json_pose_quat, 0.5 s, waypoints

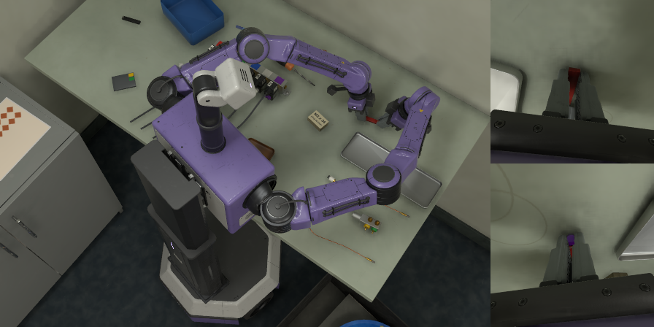R 601 -183 18, -19 40 -90, -91 -42 0, 9. L 572 -120 16, 11 -24 -97, 91 42 0, 14. Base. Camera -335 -621 1714, 26 33 -90, 75 -66 -2
{"right": {"position": [0.601, -0.183, 0.018], "rotation": [0.120, -0.821, 0.525, 0.190], "gripper": 0.009}, "left": {"position": [0.572, -0.120, 0.016], "rotation": [0.111, 0.534, 0.835, -0.071], "gripper": 0.014}, "base": [0.000, 0.000, 0.000]}

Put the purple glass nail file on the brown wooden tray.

{"right": {"position": [0.613, -0.211, 0.017], "rotation": [0.120, -0.821, 0.524, 0.191], "gripper": 0.007}, "left": {"gripper": 0.009}}
